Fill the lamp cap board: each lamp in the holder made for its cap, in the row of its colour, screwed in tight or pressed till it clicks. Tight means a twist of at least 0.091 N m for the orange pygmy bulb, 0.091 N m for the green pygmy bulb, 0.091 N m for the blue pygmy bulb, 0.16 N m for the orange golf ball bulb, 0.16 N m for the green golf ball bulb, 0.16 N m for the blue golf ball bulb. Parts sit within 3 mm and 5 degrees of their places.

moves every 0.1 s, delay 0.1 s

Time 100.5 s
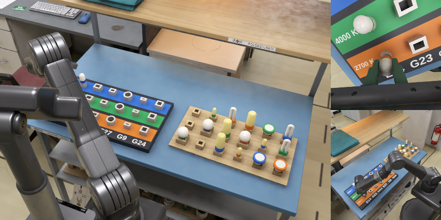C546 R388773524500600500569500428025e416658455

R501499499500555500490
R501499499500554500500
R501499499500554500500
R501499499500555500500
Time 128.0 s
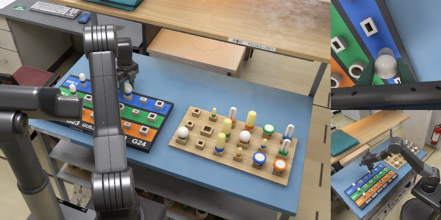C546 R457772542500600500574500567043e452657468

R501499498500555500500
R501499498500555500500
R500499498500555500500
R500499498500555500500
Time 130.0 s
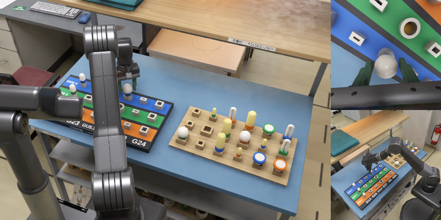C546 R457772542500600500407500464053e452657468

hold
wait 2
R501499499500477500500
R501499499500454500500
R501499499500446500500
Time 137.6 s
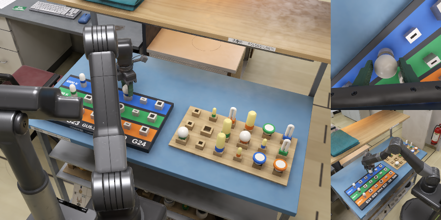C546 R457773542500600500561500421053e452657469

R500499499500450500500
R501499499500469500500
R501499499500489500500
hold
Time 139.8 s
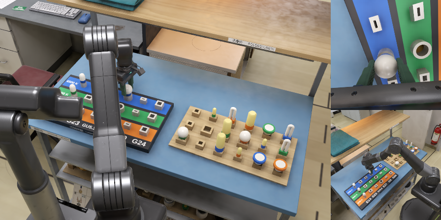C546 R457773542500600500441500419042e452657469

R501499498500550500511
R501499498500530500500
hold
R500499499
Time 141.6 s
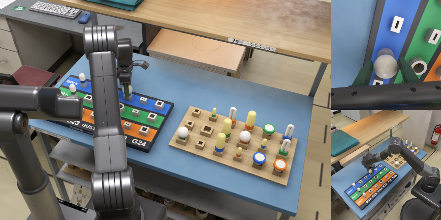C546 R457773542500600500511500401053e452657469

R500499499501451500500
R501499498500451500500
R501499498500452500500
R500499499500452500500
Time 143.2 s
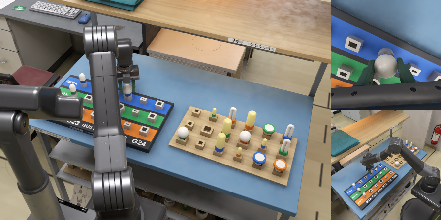C546 R457773542500600500598500517043e451657469

R500499499501504500500
R500499499501521500500
R500499499500539500490
R501499499500547500500
R501499499500548500500
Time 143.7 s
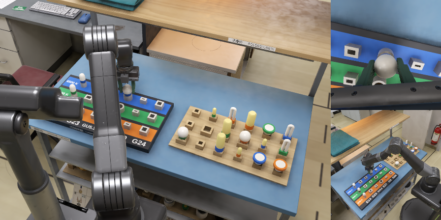C546 R457773542500600500599500487043e451657469

R501499499500549500500
R501499499500549500500
R501499499500548500500
R501499499500548500500
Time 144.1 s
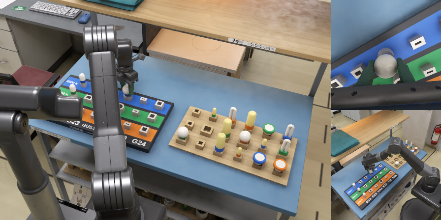C546 R457773542500600500564500423043e451657469

R501499499500549500500
R501499499500549500500
R501499499500549500500
R501499499500549500500
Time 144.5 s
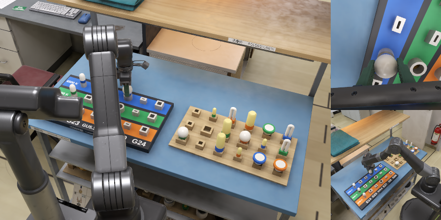C546 R457773542500600500496500400043e451657469

R501499499500549500500
R501499498500547500500
R501499498500542500500
R501499498500535500500
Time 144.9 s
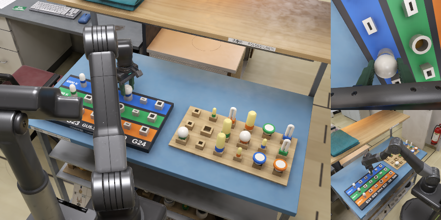C546 R457773542500600500431500428043e452657469

R501499498500527500500
R500499499500522500500
R500499499500513500500
hold
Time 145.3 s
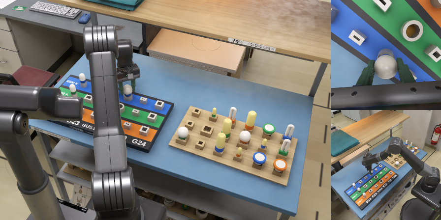C546 R457773542500600500408500461043e452657469

hold
R501499499500502500517
hold
hold
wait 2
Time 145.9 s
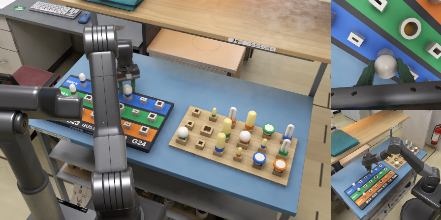C546 R457773542500600500407500464042e452658469

hold
R500498499
R500489498
R500479498501499500500
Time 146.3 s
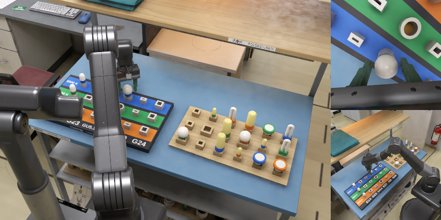C546 R457773542500600500406500466059e452658469

R502468497501492500500
R506461493500483500500
R518462482500473500500
R531469470500465500500
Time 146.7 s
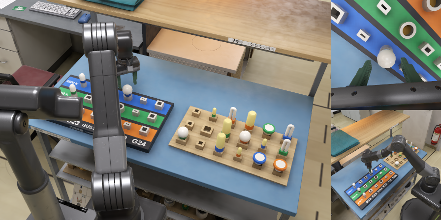C546 R458761541500600500411500454059e453651463

R539481462500461500500
R541491459499460500500
R541497458499461500500
R541499458500461500500
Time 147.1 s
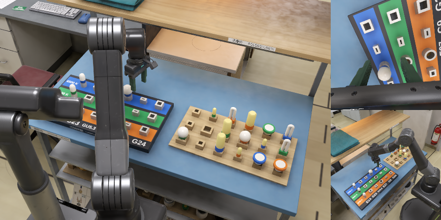C546 R473752526500600500450500414059e461640451

R541500458500460500500
R542500458500460499500
R542504459500461499500
R541508459499461499500
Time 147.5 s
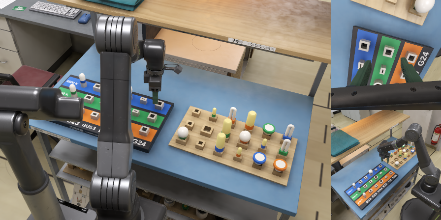C546 R494752507500600501515501401059e471632440

R539514460499461500500
R537517462500460500500
R532518468500460499500
R525516475500462499500
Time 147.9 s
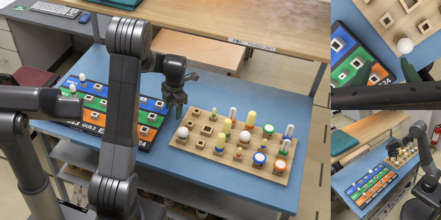C546 R510758492499600500562501421059e478632437

R516512483500469499500
R509507490500478499500
R503502495499488500500
R500500498
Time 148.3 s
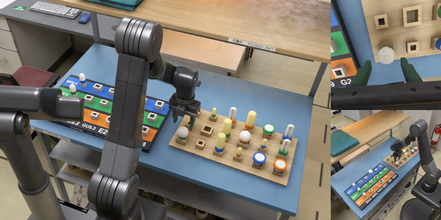C546 R518763484500600500591500458059e483633437

hold
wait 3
R499500499
R498500499
hold
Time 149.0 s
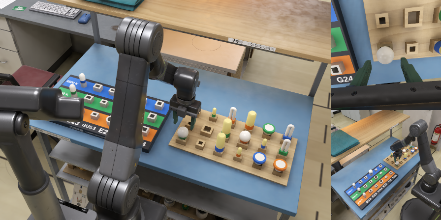C546 R518764484500600500592500461059e483633438

hold
hold
R499505500
R499512500
R500519499
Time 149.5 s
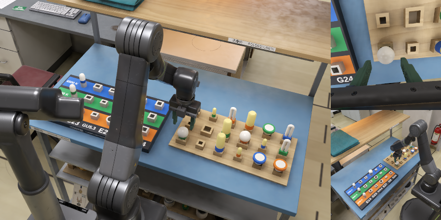C546 R518765484500600500592500461059e483633438

R500522499
R500521499
R499518499
R499512499
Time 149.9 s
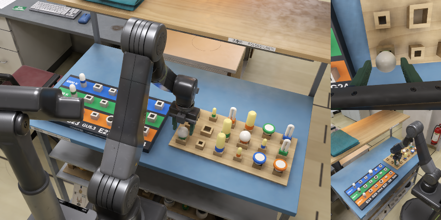C546 R518775484499600499592500461059e486639446

R500506499501499499460
R500502499501499499460
R499500499500500500460
hold
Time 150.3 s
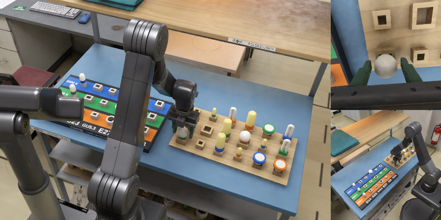C546 R518778484500600500592500462059e487640447

R500499499500500500460
R500499499500500500490
R500498499500500500490
R500492500500500500490
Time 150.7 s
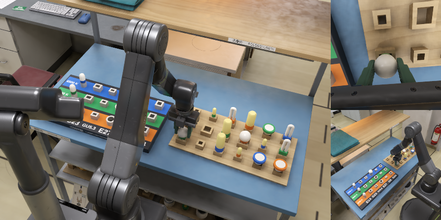C546 R518777484500600500592500461043e487640447

R499485499500499500500
R499477499500491500500
R499470499500481500500
R497464501500470500500
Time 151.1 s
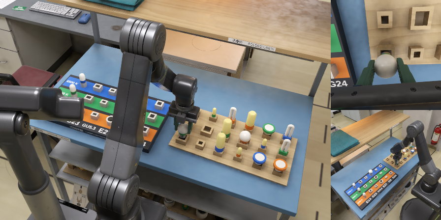C546 R518770484500600500596500471043e485637443

R493461504500462500500
R485463508500459500500
R478468512500458500500
R473473515500457500500
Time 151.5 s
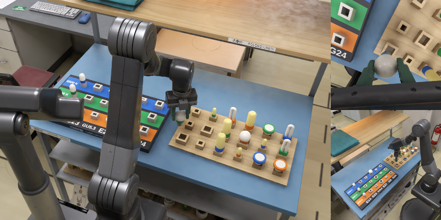C546 R512752488500600500594500535043e477629431

R470478517500457500500
R467484519500457500500
R465489520500458501500
R464494520500458501500
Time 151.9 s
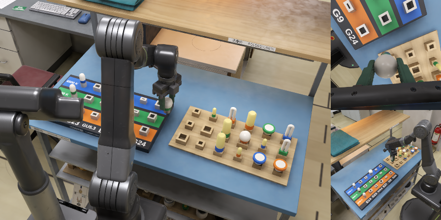C546 R499745495501600500560500580043e472627429

R464497520500457500500
R464498520501457500500
R464499520500458501500
R464500520500458501500
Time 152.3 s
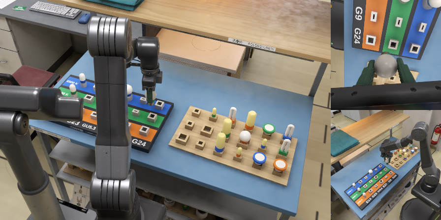C546 R483744504500600500499500600043e466628432

R464500521500458500500
R464499520501458500500
R464499520501457501500
R464499520500457501500
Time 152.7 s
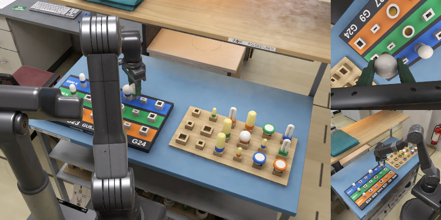C546 R465744514500600500433500574043e458632439

R465500519500458500500
R470499516500458500500
R477499513500459501500
R485499508501466501500
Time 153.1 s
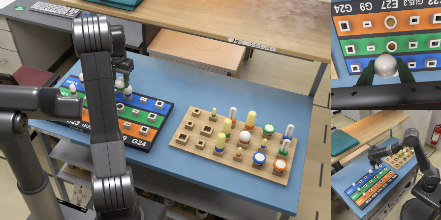C546 R453744521501600500404501526043e453635443

R491499504501476501500
R497498501500487500500
R500499500500496500500
hold
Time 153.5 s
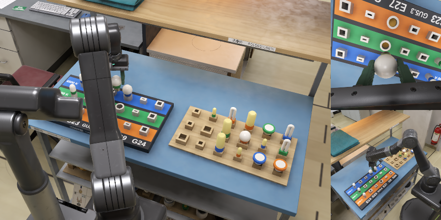C546 R449744523500600500400500496043e451636444

R501499498
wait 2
R501499498
R502498498
hold
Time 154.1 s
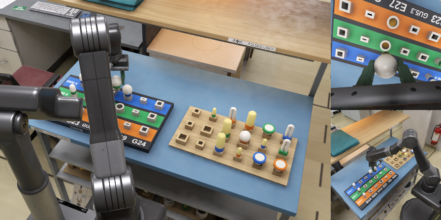C546 R449744523500600500400500496043e451636444

hold
hold
R500512499
R501526499
R501538499
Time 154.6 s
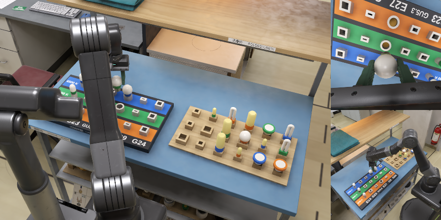C546 R449746523500600500400500496043e451637445

R501542499
R500535499
R500523498
R500513498
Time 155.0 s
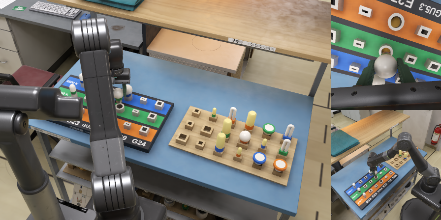C546 R449763523500600500400500496043e449643454

R501509499
R501507499
R501507499
R500508499
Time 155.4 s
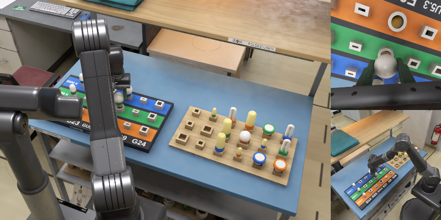C546 R449769523500600500400500496043e448645457

R500507499500504500500
R501504498500522500500
R501502498500541500500
R501502498500550500500
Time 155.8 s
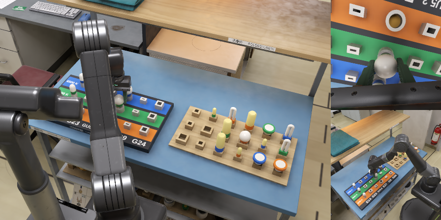C546 R449771523500600500402500519043e448646458

R501502498500552500500
R501502498500553500500
R500502498500553500500
R500502498500552500500
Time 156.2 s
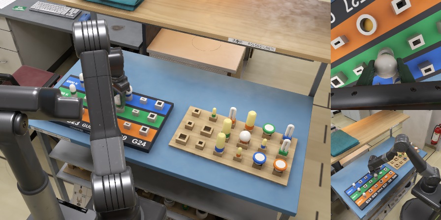C546 R450771523500600500435500576043e448646458

R500502498500552500500
R500502498500553500500
R500502498500553500500
R500502498500553500500
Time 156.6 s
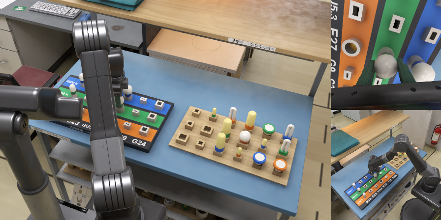C546 R450771523500600500508500600043e448646458

R500502499500553500500
R500502499500552500500
R500502499500552500500
R500502499500553500500
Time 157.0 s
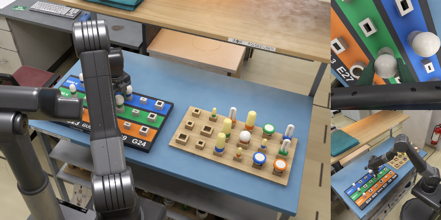C546 R450771523500600500582500557043e448647458

R500502499500553500500
R500502499500552500500
R500502499500552500500
R500502499500553500500
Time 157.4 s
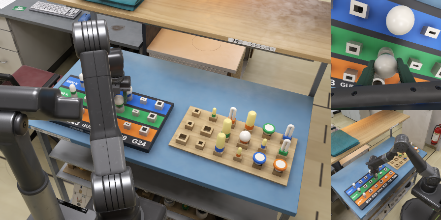C546 R449771523500600500598500482043e448647458

R500502499500553500500
R500502499500552500500
R500502499500552500500
R501502499500553500500
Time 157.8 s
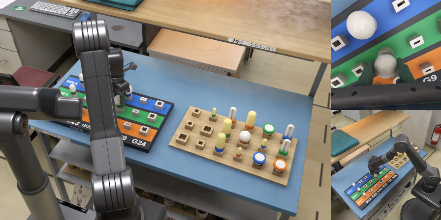C546 R449771523500600500564500424043e448647458

R501502499500553500500
R501502499500553500500
R501502499500553500500
R501502499500552500500
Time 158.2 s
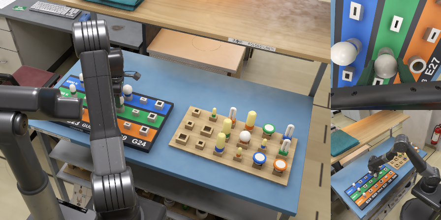C546 R449771523500600500491500400043e448647458

R501502499500552500500
R501502499500553500500
R501502499500549500500
R501502498500531500500
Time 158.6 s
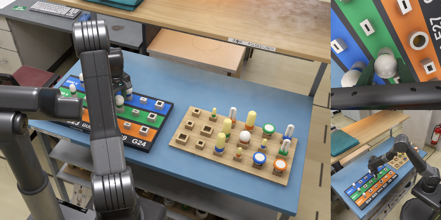C546 R449772523500600500423500436043e448647458

hold
hold
hold
R501502498500501500510
hold
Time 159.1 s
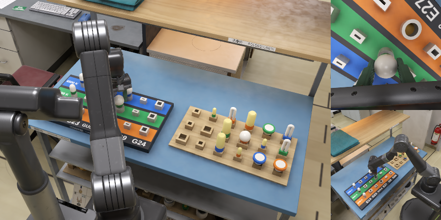C546 R449772523500600500409500459043e448647458

hold
hold
R500498499500487500500
R500498499500465500500
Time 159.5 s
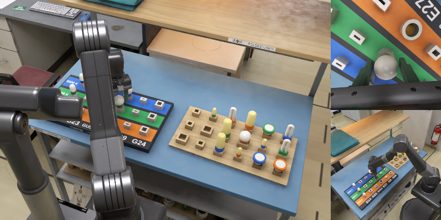C546 R450772523500600500409500460053e448647458

R500499499500450500500
R501499499500446500500
R501499499500445500500
R501499499500445500500
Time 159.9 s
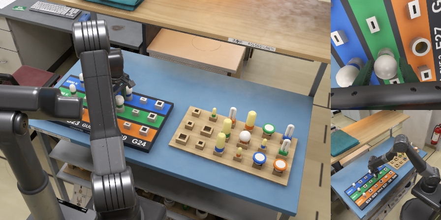C546 R449772523500600500452500412053e448647458

R500499498500445500500
R500499498500445500500
R501498499500445500500
R501499499500445501500
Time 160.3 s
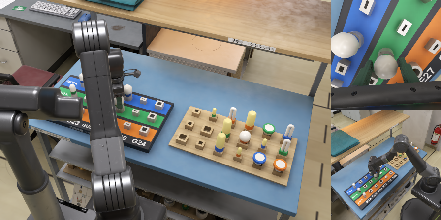C546 R449772523500600500533500406053e448647458

R501499499500445501500
R500499499500445500500
R500499499500445500500
R500499498500445500500
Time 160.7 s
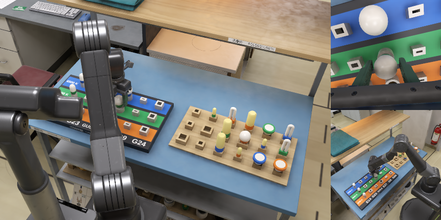C546 R449772523500600500592500461053e448647458

R501499498500445500500
R501498499500445500500
R501499499500445500500
R501499499501445500500
